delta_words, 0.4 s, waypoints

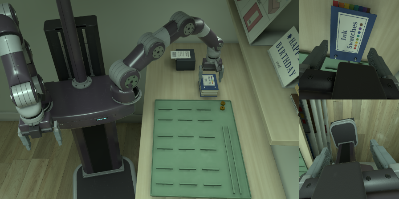R -382 813 656, 0 100 0, -98 0 -18, 94. L 293 1039 1252, 0 100 0, 100 0 -5, 94. Base. Camera 1122, -2 69 73, 100 3 0

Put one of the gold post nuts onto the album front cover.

R near 1 tipaway 0 L right 36 up 5 near 105 cw 16 B500500500
